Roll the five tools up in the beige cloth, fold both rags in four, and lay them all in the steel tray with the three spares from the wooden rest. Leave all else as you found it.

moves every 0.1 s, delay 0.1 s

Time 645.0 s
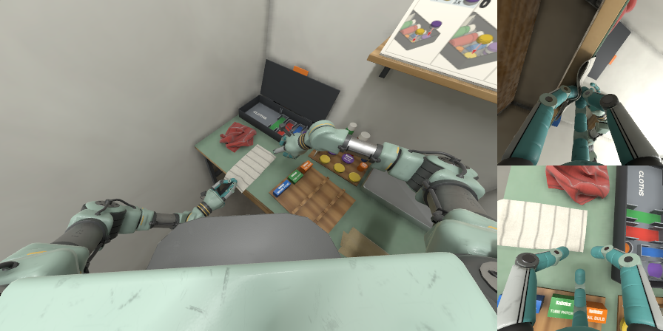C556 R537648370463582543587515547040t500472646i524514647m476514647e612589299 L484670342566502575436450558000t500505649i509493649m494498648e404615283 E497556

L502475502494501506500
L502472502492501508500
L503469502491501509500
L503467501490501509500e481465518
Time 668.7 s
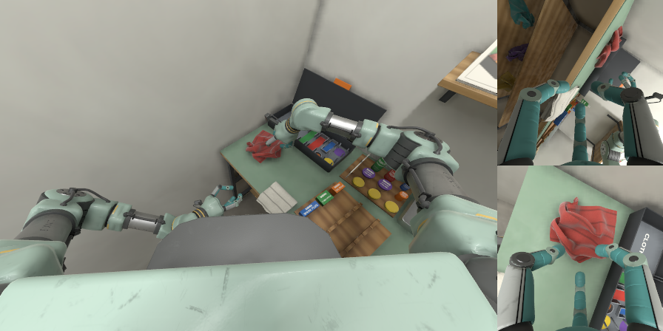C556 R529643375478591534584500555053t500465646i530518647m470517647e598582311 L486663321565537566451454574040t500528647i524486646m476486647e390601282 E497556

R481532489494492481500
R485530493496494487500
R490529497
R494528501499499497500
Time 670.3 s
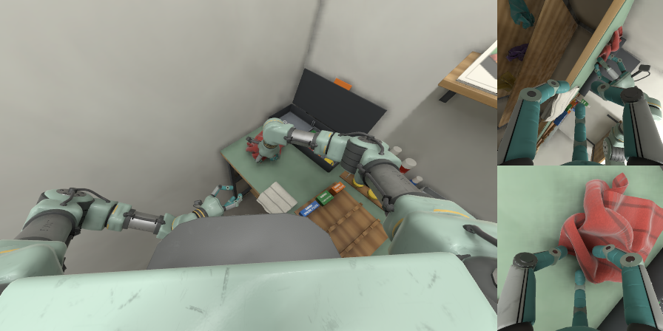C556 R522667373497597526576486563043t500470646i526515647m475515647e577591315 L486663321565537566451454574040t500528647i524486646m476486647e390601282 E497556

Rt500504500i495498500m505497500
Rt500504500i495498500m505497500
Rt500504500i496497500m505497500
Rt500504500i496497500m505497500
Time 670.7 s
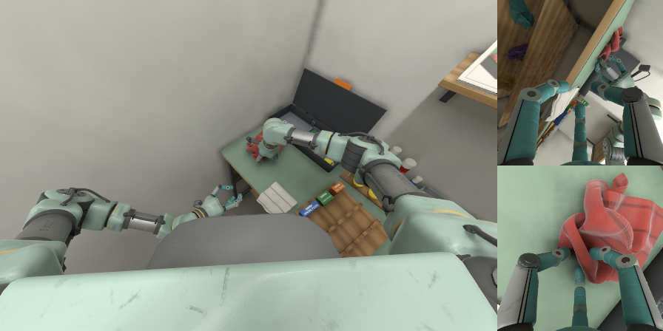C556 R522667373497597526576486563031t500475646i520512647m480511647e577591315 L486663321565537566451454574040t500528647i524486646m476486647e390601282 E497556

Rt500504500i496497500m505497500
Rt500504500i495497500m505497500
Rt500504501i495497500m505497500
Rt500504501i495497500m505497500
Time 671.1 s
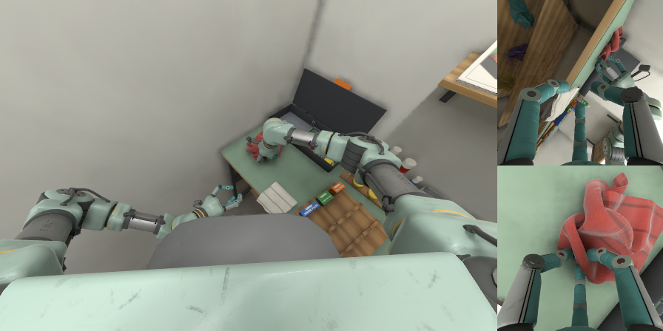C556 R522667373497597526576486563019t500480646i515509647m486508647e577591315 L486663321565537566451454574040t500528647i524486646m476486647e390601282 E497556

Rt500505500i495497500m505497500
Rt500506500i495497500m506497500
Rt500506499i495497499m506497499
Rt500506499i495497499m506497499
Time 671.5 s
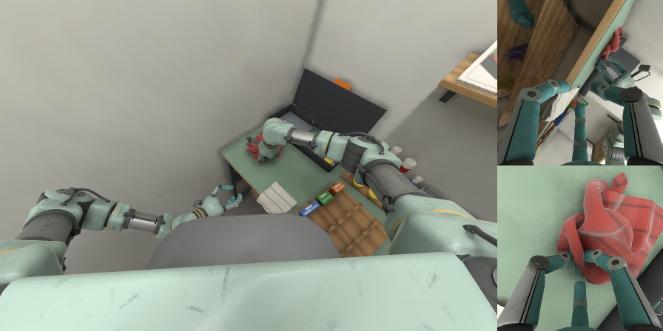C556 R522667373497597526576486563007t500486647i510506647m492505647e577591315 L486663321565537566451454574040t500528647i524486646m476486647e390601282 E497556

Rt500506499i494497499m506497499
Rm506497499
Rt500506500i497499499m507496499
Rt500506497i490495495m510495494
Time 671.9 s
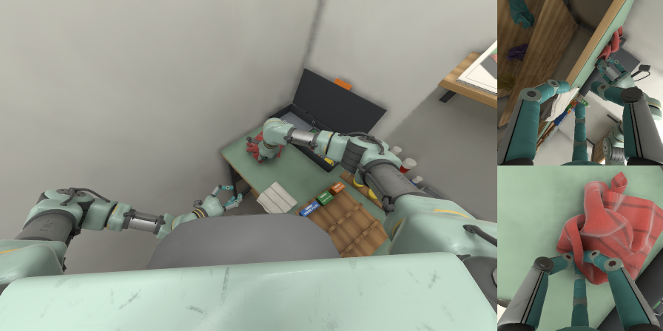C556 R522667373497597526576486563003t500489647i510505649m493504649e577591315 L486663321565537566451454574040t500528647i524486646m476486647e390601282 E497556

Rt500517490i477486484m523487483
Rt500526482i465479471m534481469
Rt500529480i462478466m537480465
Rt500527482
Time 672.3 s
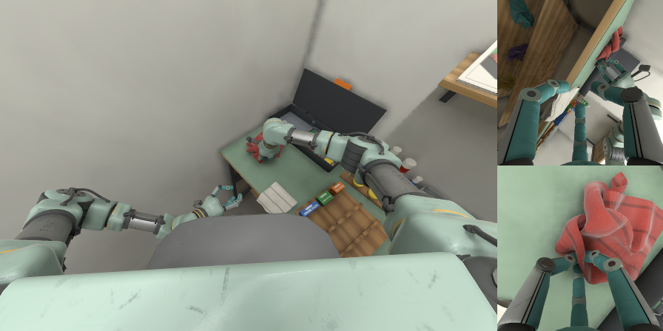C556 R522667373497597526576486563000t500492646i509505648m495500648e577591315 L486663321565537566451454574040t500528647i524486646m476486647e390601282 E497556

Ri463479467m536482466
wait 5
R502498499
hold
hold
hold
R500492499
R499484499
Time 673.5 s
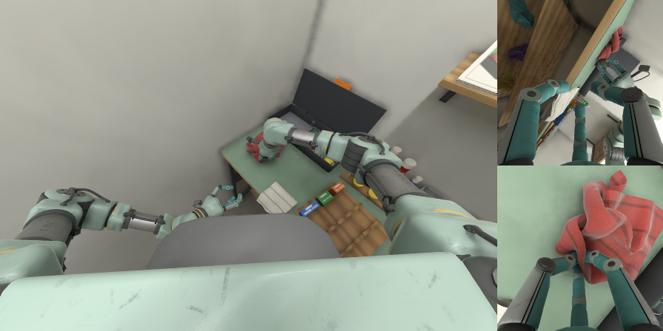C556 R522667373497597526576486563000t500493646i509505648m494500648e577591315 L486663321565537566451454574040t500528647i524486646m476486647e390601282 E497556

R498477498
R497473498
R494470496502500502500
R490467493503500504500
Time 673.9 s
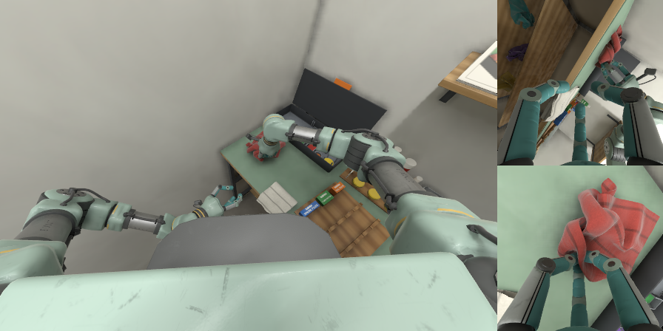C556 R521660373497597526576486563000t500493646i509505648m494500648e579587317 L486663321565537566451454574040t500528647i524486646m476486647e390601282 E497556

R485467491505501505500
R480469489505501505500e503488504
R479475487505501505500
R478480486504501504500
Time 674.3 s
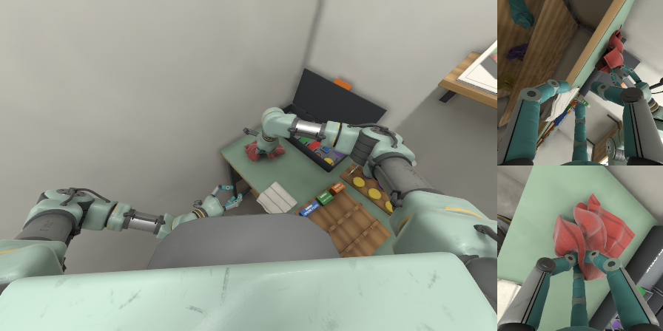C556 R517651371492595530577486562000t500493646i509505648m494500648e581584317 L486663321565537566451454574040t500528647i524486646m476486647e390601282 E497556

R478484486504501504500
R477486485504501504500
R477488484504501505500
R476490483504501505500
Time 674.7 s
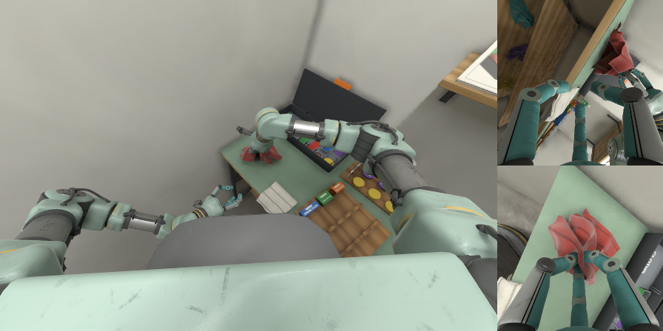C556 R508645366488593536579487560000t500493646i509505648m494500648e580583318 L486663321565537566451454574040t500528647i524486646m476486647e390601282 E497556

R475493482504501505500
R475495483504501504500
R482496487
hold
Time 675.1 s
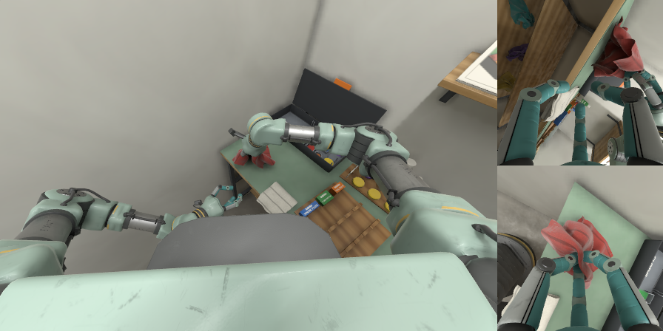C556 R501644362484591539580488559000t500493646i509505648m494500648e577585318 L486663321565537566451454574040t500528647i524486646m476486647e390601282 E497556

hold
hold
hold
hold
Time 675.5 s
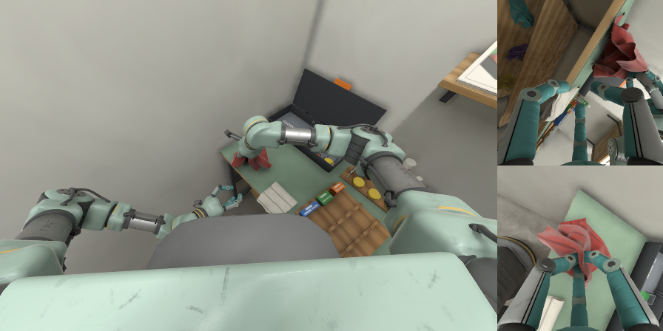C556 R498643360483590540580489559000t500493646i509505648m494500648e576585318 L486663321565537566451454574040t500528647i524486646m476486647e390601282 E497556

hold
hold
hold
hold
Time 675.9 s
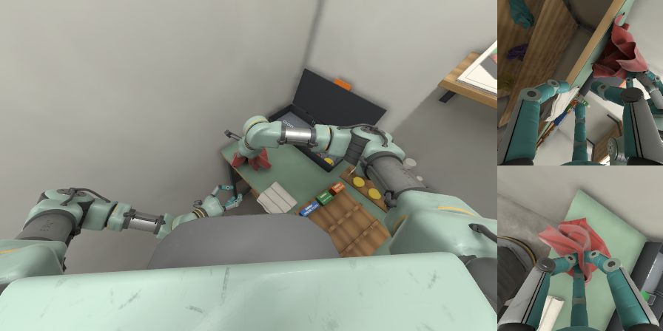C556 R498643360483590540580489559000t500493646i509505648m494500648e576585318 L486663321565537566451454574040t500528647i524486646m476486647e390601282 E497556

hold
hold
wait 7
R503496497499500505500 L499494504500503493500
R505494496497500509500 L496489508500506486500
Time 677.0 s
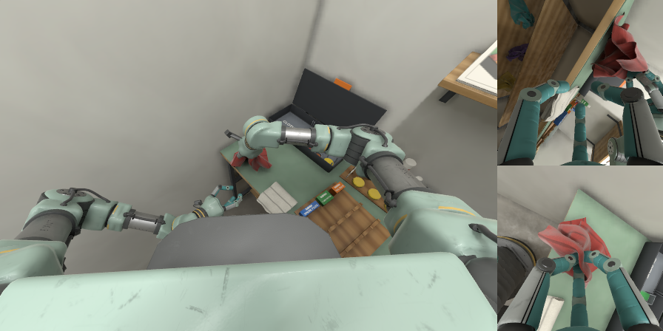C556 R498643360483590540580489559000t500493646i509505648m494500648e576585318 L486663321565537566451454574040t500528647i524486646m476486647e390601282 E497556

R508492495496500513500 L494487512500508481500
R508491494495500514500 L493486513500509480500
R508490494495500515500 L494487513500510479500
R508490495495500515500 L493486514500510479500
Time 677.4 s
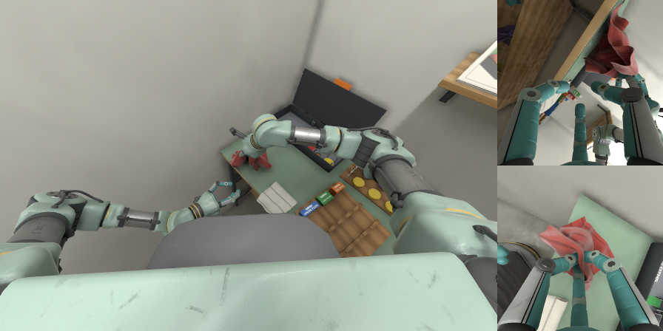C556 R500641359473589537581500559000t500493646i509505648m494500648e583586316 L485659325575525561449463577040t500528647i524486646m476486647e387600280 E497556

R509491495495500515500 L494486513500510478500
R509491495495500515500 L495485512500510478500
R508491494495500515500 L496485512499511478500
R508491494495499515500 L496485512499511478500
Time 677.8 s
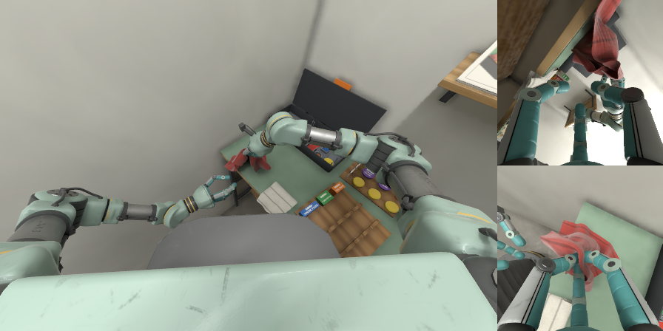C556 R502639358458585532579517558000t500493646i509505648m494500648e592588311 L482655330585505553450475583040t500528647i524486646m476486647e389599282 E497556

R508491494495500514500 L495485513499510478500
R508492494495500514500 L495485513499510478500
R507492494495500514500 L495485513500510478500
R508492495495500515500 L496485513500510478500
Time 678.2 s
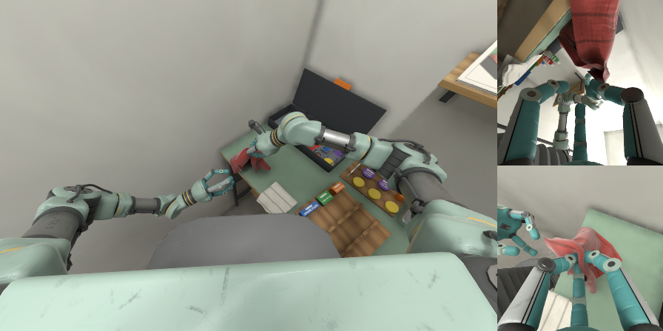C556 R504636356445579527575533557000t500493646i509505648m494500648e599589307 L481650334589484543455487588040t500528647i524486646m476486647e394602285 E497556

R508492495495500515500 L496486512500510478500
R508492495495500514500 L496486512499509480500
R505494496497500510500 L497490507499507485500
hold
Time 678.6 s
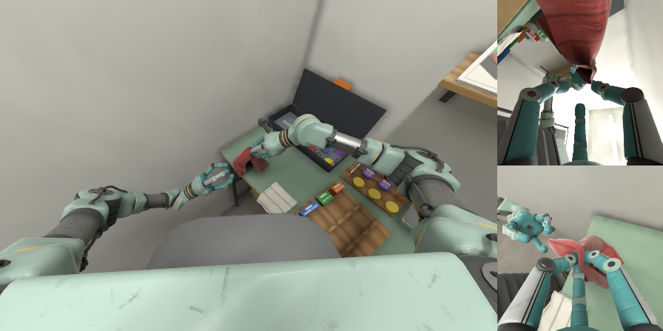C556 R506633354431569522568550554000t500493646i509505648m494500648e605591301 L479644339586460532464498593040t500528647i524486646m476486647e406610286 E497556

hold
R500498498
hold
hold
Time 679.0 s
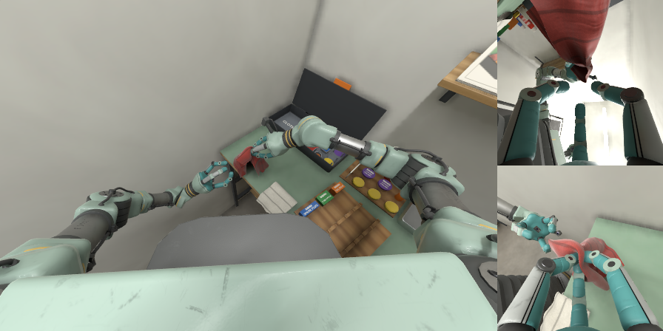C556 R506633354429567521566552554000t500493646i509505648m494500648e606591300 L478643339585456530467500594040t500528647i524486646m476486647e407612286 E497556

R500498499
hold
L501498500
hold
hold
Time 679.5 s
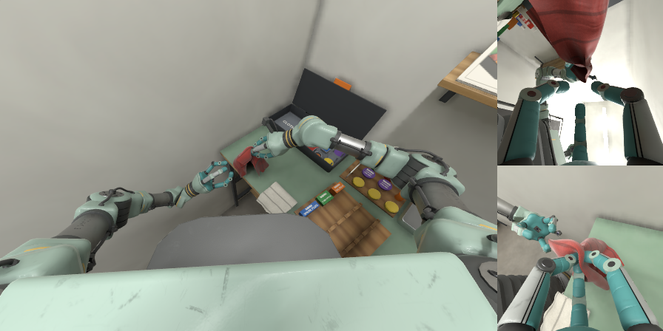C556 R507633354429567521566552554000t500493646i509505648m494500648e606591300 L479643339585456530466500594040t500528647i524486646m476486647e407612286 E497556

hold
L508499496497495497500t500496500i497502500m504502500
L515500494493490493500t500495500i496502500m505503500
L521501492490487490500t500495500
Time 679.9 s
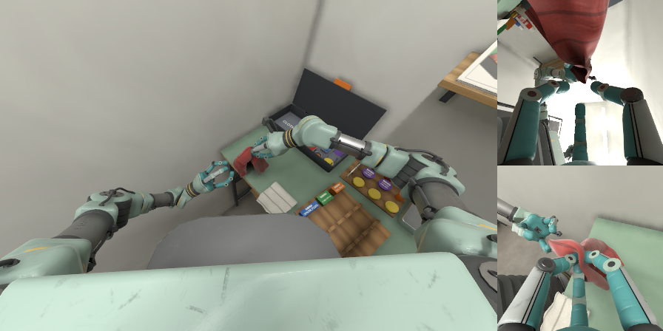C556 R507633354429567521566552554000t500493646i509505648m494500648e606591300 L480643339583455533464502593037t500526647i523487646m477487647e408612286 E497556

L522501492489486488500t500498499i497501499m504502498
L522500493488485488500t500491496i488507495m512507494
L521499495489486489500t500498499i498501499m503502498
L519496499492490492500t500493498i492505497m508505497
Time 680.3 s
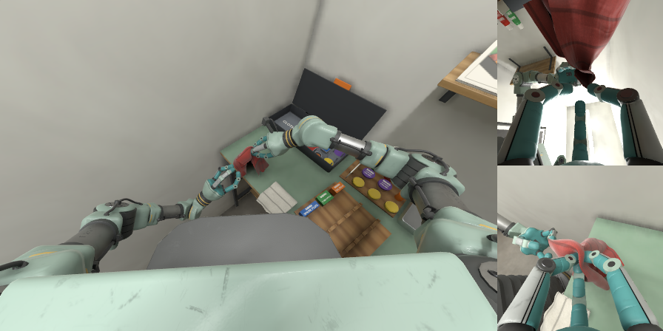C556 R507633354429567521566552554000t500493646i509505648m494500648e606591300 L487644338570450551451519585020t500519644i516491644m485492644e410617281 E497556

L517494503t500491497i490506495m511506495
L515491507498498498500t500504502i504498503m495497503e510499509
L514490510t500507503
L513488511
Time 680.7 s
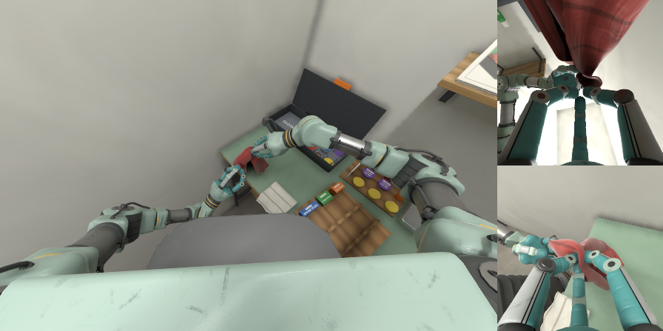C556 R506633354429567521566552554000t500493646i509505648m494500648e606591300 L492642340564450559447527580018t500519645i514492645m486492645e414620280 E497556

L513488510
L511490508
L508492506
L506493505
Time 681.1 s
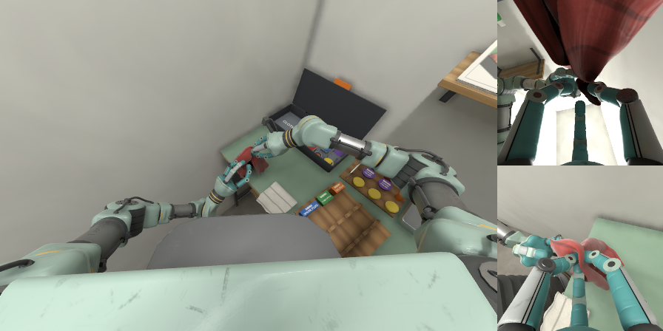C556 R506633354429567521566552554000t500493646i509505648m494500648e606591300 L496639343564450559447527580027t500522647i518489647m482490646e416619283 E497556

L505494505
hold
hold
hold
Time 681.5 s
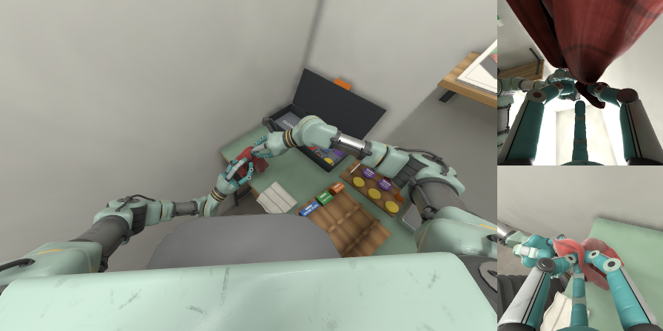C556 R506633354429567521566552554000t500493646i509505648m494500648e606591300 L498638345564450559447527580027t500522647i519489647m482490646e416618284 E497556

L500498499
hold
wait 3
L501498500t500495500i495503500m504502500
L502497501
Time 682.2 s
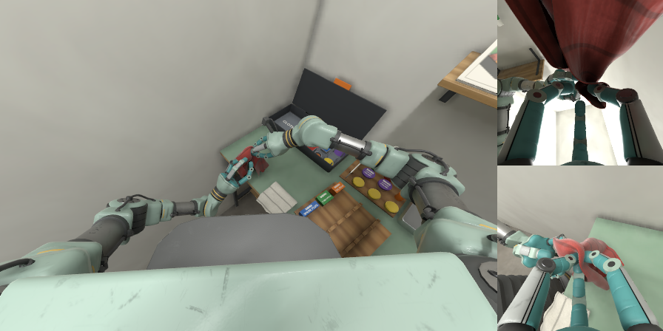C556 R506633354429567521566552554000t500493646i509505648m494500648e606591300 L498638345564450559447527580027t500522647i519489647m482490646e416618284 E497556

L503496502t500495500m504502500
L504496503t500497499i495503498m504503499
L505496504t500490495i487508492m513508493
L506496504t500484492i480512487m520511488
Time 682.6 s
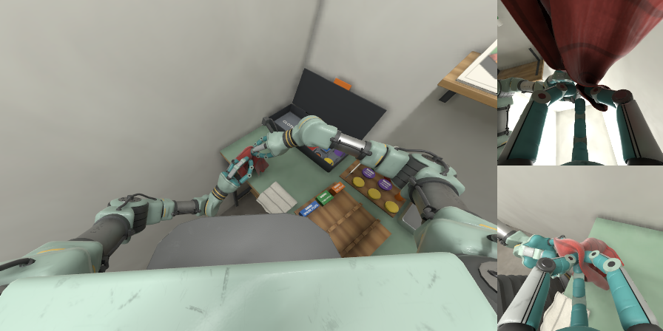C556 R506633354429567521566552554000t500493646i509505648m494500648e606591300 L499637346564450559447527580011t500514645i511494645m488494645e418618285 E497556

L504496502t500488494i485508491m515508491
Lt500493497i492505496m509505495
Lt500495498i495504498m506504497
Lt500493497i493505496m509505495
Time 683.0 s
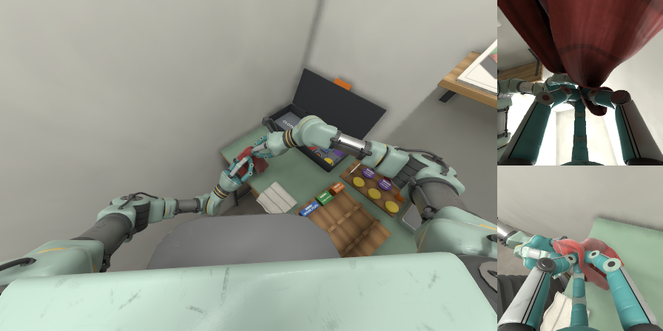C556 R506633354429567521566552554000t500493646i509505648m494500648e606591300 L500636347564450559447527580001t500511644i505497643m493496643e418618285 E497556

Lt500484491i483511487m519511486
Lt500478486i477514480m525514479
hold
Li477514479
hold
Lm525515479
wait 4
L499499499
hold
hold
hold
Rt500523484i466480471m533483470
R500498498t500512492i480488485m519492485
R501497498t500497499i497498496m500503496
R502497498t500492501i504502499m493507499
R503495498t500491501i505502498m492508499
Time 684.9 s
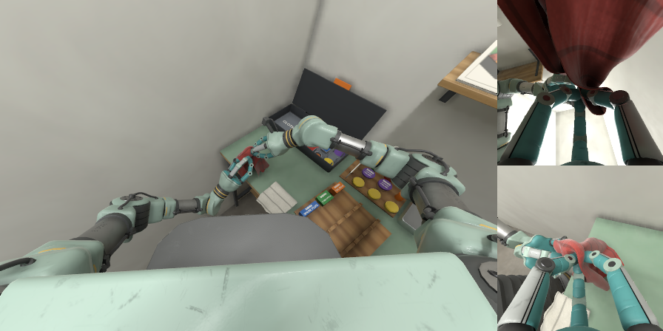C556 R507633354429567521566552554001t500492645i509506648m493501647e606591300 L500636347564450559447527580000t500510644i504496642m493496643e418618285 E497556

R505493497
R510488496t500490500i510505499m490507500
R514485494i508505500m493504500
R520483493i506504501
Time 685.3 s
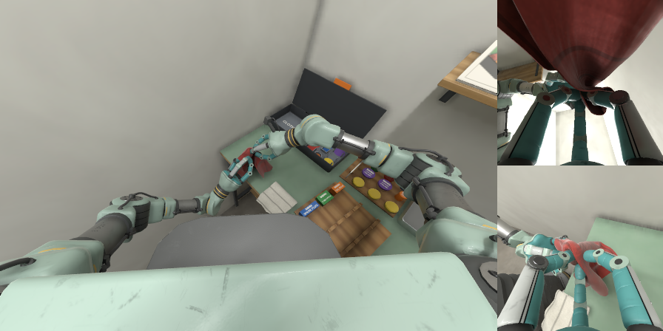C556 R508631353429567521566552554017t500483646i514508646m485509646e608590299 L500636347564450559447527580000t500510644i504496642m493496643e418618285 E497556

R523483492t500497500i504502501m496502501 L500497500500499501500
R529484491503499500500t500493501i507504501m493504501 L505491501498498505500
R534485490506498500500t500493500 L509485502495498509500
R539487490509497500500t500495500 L513480503493497513500
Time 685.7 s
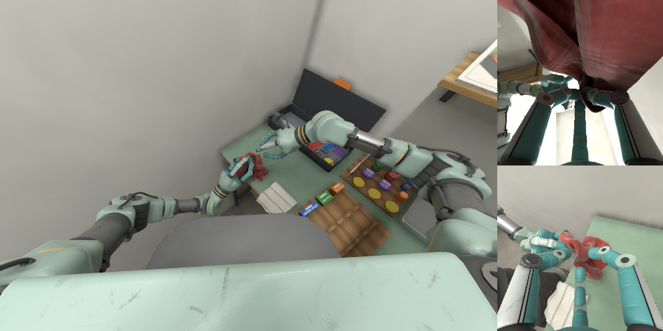C556 R516626351429567522566552555033t500475646i521512647m479512647e614586296 L501636347564451560446527580000t500510644i504496642m493496643e418617286 E497556

R543488489510497500500 L515478502492497515500
R545488488511497501500 L516476502492497516500
R546488489511497501500 L516475501492498516500
R546489488511497501500 L516474502493498516500
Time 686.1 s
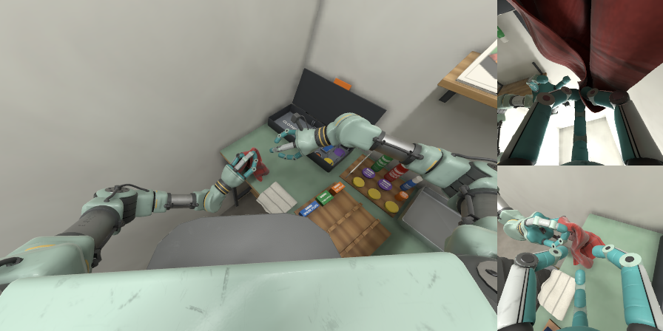C556 R529622348428564527564546562043t500470646i526515647m474515647e625581286 L505630349568467566439524575000t500510644i504496642m493496643e410610290 E497556

R546489489511497500500 L516473502493498516500e492476517
R545489489511497500500 L517472502493498516500e496473521
R545488489511497500500 L517470501492498516500e500470524
R545488489511497500500 L518469501492499517500e504465528
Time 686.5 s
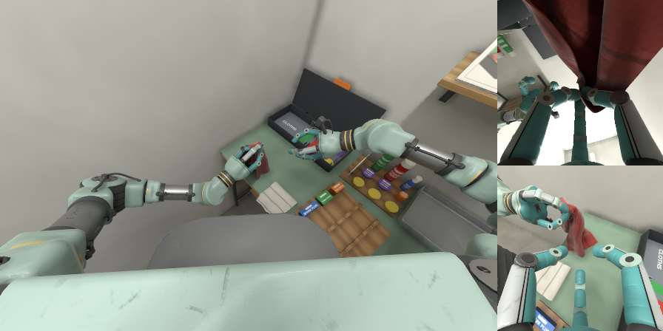C556 R546618345427560533561537570044t500470646i526515647m474515647e636574270 L512621350570487570432519571000t500510644i504496642m493496643e407600297 E497556

R546488489511497500500 L519468502492499517500e509460531
R546489489511497500500 L519467502492499517500e514454534
R543489490510497500500 L519467502491499517500
R531492492508498500500 L518467502491499517500
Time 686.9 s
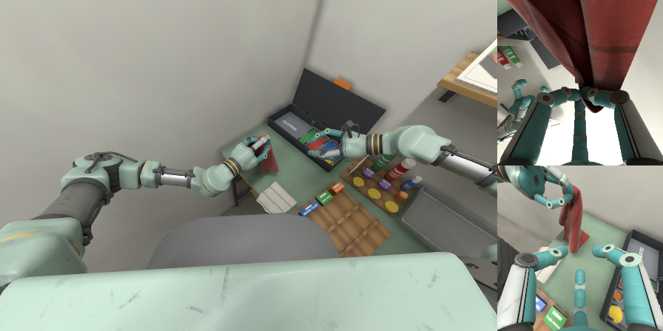C556 R560615342426556537559530575044t500470646i526515647m474515647e640568261 L517612351570504571429513569000t500510644i504496642m493496643e409591304 E497556

L518467501491499517500
L516467501491499517500
L514467500491498517500
R499498499 L511467499492498517500
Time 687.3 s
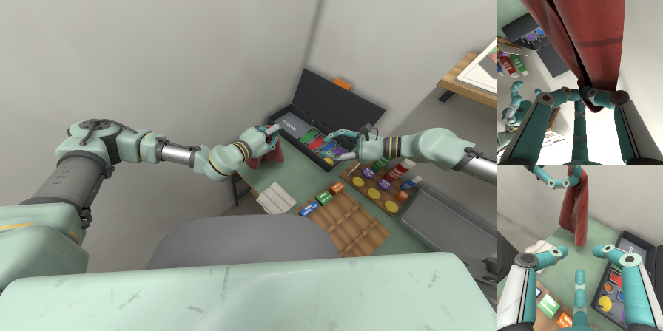C556 R568614340425553539558525578044t500470646i526515647m474515647e642564256 L523603353566524571426506567000t500510644i504496642m493496643e415573315 E497556

L509468498492499517500e528428516
L506468497491499516500e524426510
L503469496491500515500
L502469496491500514500
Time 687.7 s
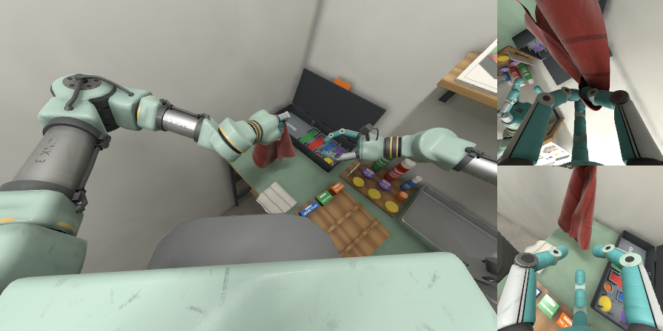C557 R566613342424553539557524578044t500470646i526515647m474515647e641563258 L525593354559542569425497566000t500510644i504496642m493496643e422551321 E497556

L502470496491500513500
L502470497491500513500
L502471497490500513500
L502471497491500513500
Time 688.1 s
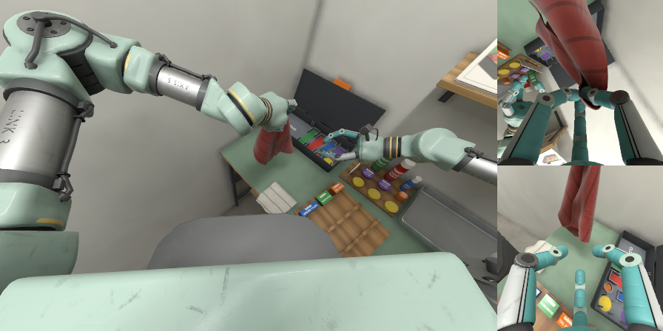C556 R566614342425553539557524578044t500470646i526515647m474515647e641564258 L525584353551558564425492566000t500510644i504496642m493496643e428529320 E497556

L502471497491500513500
L501471497491500513500
L501471497491500512500
L501471498491500512500
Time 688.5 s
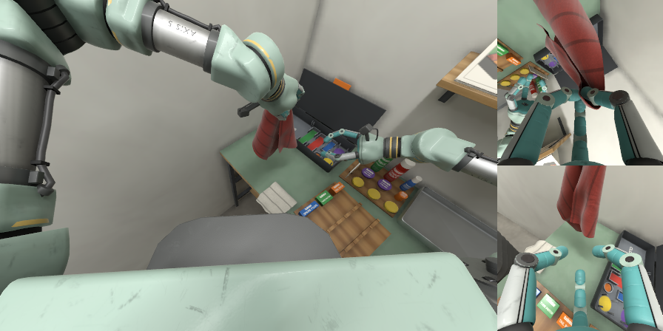C557 R566614342424553539557524578044t500470646i526515647m474515647e641564258 L526575353541571557427488567000t500510644i504496642m493496643e435512315 E497556

L501473498491500512500
L501481498
L500489497496501505500
hold
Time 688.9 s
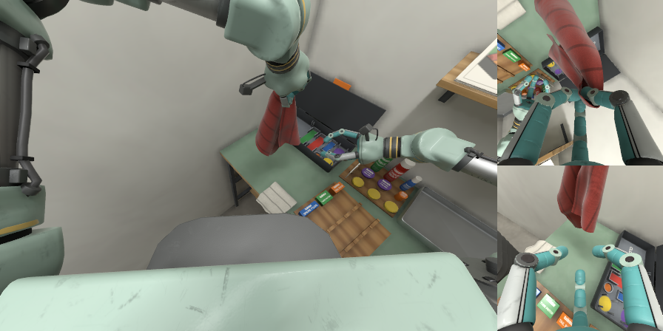C556 R566614342424553539557524578044t500470646i526515647m474515647e641564258 L526567352531581550428485568000t500510644i504496642m493496643e441502310 E497556

hold
hold
L499499499
hold
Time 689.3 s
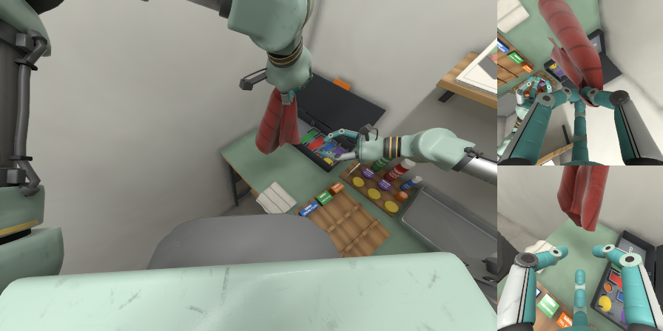C556 R565614342425553539557524578044t500470646i526515647m474515647e641564258 L526567352530582549429485569000t500510644i504496642m493496643e441501310 E497556

hold
R498499498
hold
R498499498
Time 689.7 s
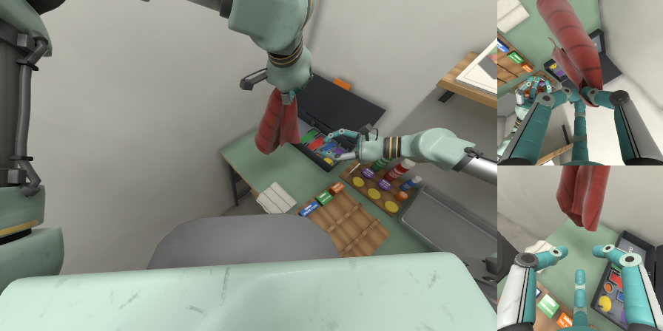C556 R566614342425553539557524578044t500470646i526515647m474515647e641564258 L526567352530582549429485569000t500510644i504496642m493496643e441501310 E497556

hold
hold
hold
hold
